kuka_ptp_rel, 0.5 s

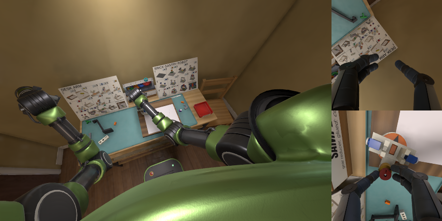R joints -26 25 75 -10 -61 -166, 630 32 114, -1 -1 -100, -97 -23 1, 25, tips 0 -24 146, 12 17 147, -12 19 147. L joints 18 20 123 -24 -68 -142, 634 444 422, 63 21 -75, 40 74 54, 36, tips 0 27 145, 12 -26 146, -12 -26 146. Torso joints 762. Base. Camera 98 -21 891, 47 -17 -87, -33 -94 0

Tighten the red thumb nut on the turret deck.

R: PTP_REL {A1 -4.05, A2 4.99, A3 -7.83, A4 -24.95, A5 -14.97, A6 46.84}
R: GRIP(2.5)
R: SET_thumb({thumb_x 0.0, thumb_y 13.7, thumb_z -5.4})
R: SET_index({index_x 0.0, index_y -7.1, index_z -3.7})
R: SET_middle({middle_x 0.0, middle_y -6.9, middle_z -3.5})
L: PTP_REL {A1 -0.05, A2 -0.01, A3 0.08, A4 -0.05, A5 -0.05, A6 0.00}
L: GRIP(36.3)
